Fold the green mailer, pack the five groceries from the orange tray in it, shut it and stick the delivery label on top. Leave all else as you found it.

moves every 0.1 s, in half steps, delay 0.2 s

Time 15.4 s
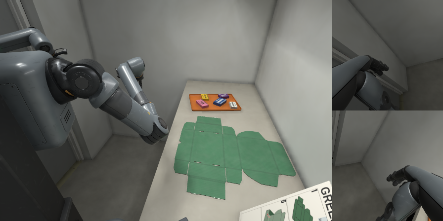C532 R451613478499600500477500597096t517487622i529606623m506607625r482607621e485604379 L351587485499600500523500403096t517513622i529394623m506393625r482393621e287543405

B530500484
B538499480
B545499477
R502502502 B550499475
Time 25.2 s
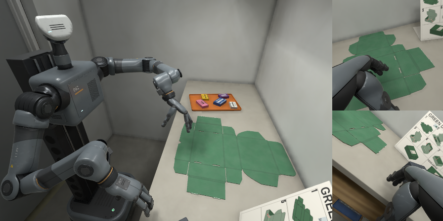C532 R468649337500600500598500481096t517487622i529606623m506607625r482607621e364640347 L507626410477588458403479509096t517513622i529394623m506393625r482393621e469584518

L503464456428456562500e492526515
L521456469425450569500e489532519
L545452485424444575500e487534520
L570452505421438583500e487532518
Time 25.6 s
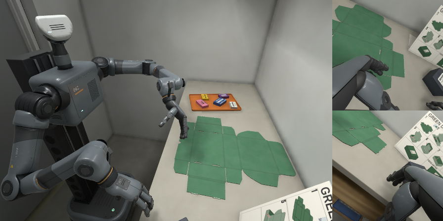C532 R468649337500600500598500481096t517487622i529606623m506607625r482607621e364640347 L505619397468543415417444502096t517513622i529394623m506393625r482393621e468589521

L593458528416432588500e485534520
L619466557411426592500e485534516
L639474582409424591500e488528510
L654484606408422587500
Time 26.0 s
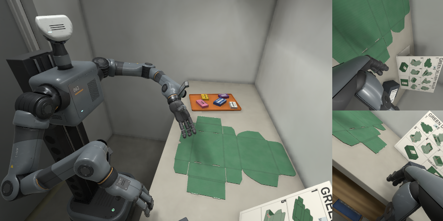C532 R468649337500600500598500481096t517487622i529606623m506607625r482607621e364640347 L520606396508476403461410519096t517513622i529394623m506393625r482393621e466596524

L653494624409422581500
L645504635412424576500
L630520643415426570500
L611542648417424566500
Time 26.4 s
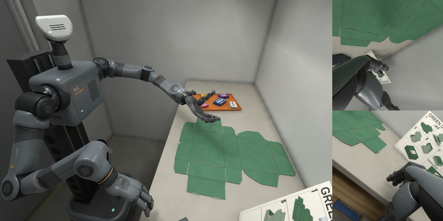C532 R468649337500600500598500481096t517487622i529606623m506607625r482607621e364640347 L555601420578455457494426567096t517513622i529394623m506393625r482393621e464601526

L585566646419424565500
L560582641422424561500e502506486
L533592626426426558500e504500486
L514590607431428554500e507498483
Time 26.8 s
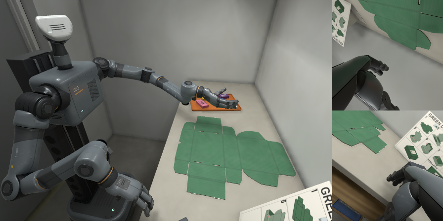C532 R468649337500600500598500481096t517487622i529606623m506607625r482607621e364640347 L580611454596498527474473593096t517513622i529394623m506393625r482393621e464603523

L500578581436436551500e509496479
L492562553440444548500e510492477
L486548528447452543500e512488474
L483538507452458539500e510486471
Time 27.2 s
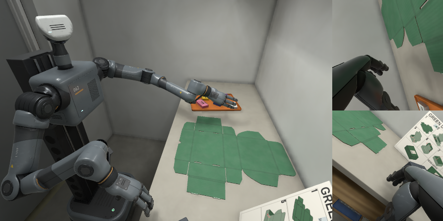C532 R468649337500600500598500481096t517487622i529606623m506607625r482607621e364640347 L584632479562556556433499574096t517513622i529394623m506393625r482393621e465603520

L481526493454464536500e510484473
L476520482456470534500e510486475
L477514476461476530500e507486479
L478510472466480527500e505488481
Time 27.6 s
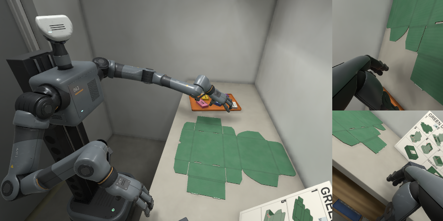C532 R468649337500600500598500481096t517487622i529606623m506607625r482607621e364640347 L579642481522588542413499549096t517513622i529394623m506393625r482393621e468600514

L478506472470482524500e504490484
L480504475474486522500e502490486
L483502477479490517500e504492488
L487502482484492514500
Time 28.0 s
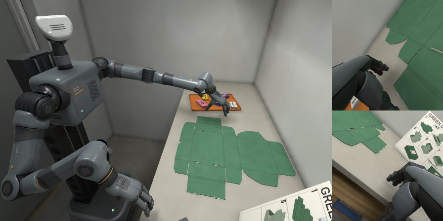C532 R468649337500600500598500481096t517487622i529606623m506607625r482607621e364640347 L573645475497598518407491535096t517513622i529394623m506393625r482393621e469598510

L490500488488494510500
L495498493
hold
L500500500500500500500
